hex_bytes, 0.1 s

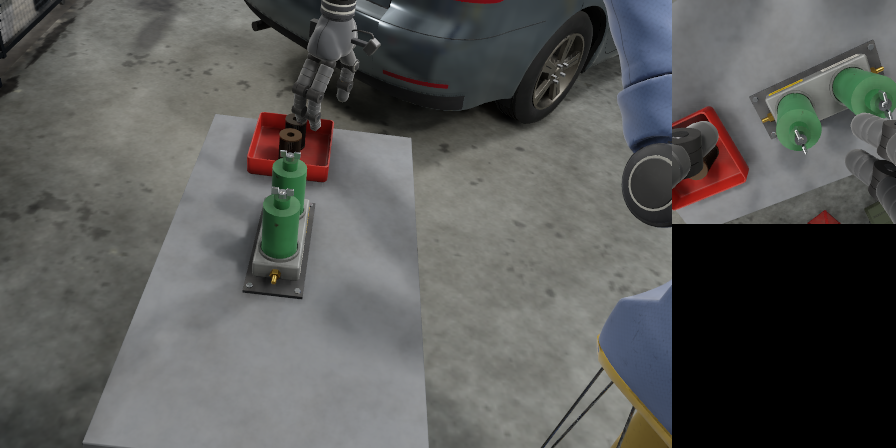R 45 604 1051, -1 100 0, -53 -1 -85, 100, tips 0 -62 176, 15 60 178, -15 60 178. Base. Camera 928, 7 65 76, 99 -10 0

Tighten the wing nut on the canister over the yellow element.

done
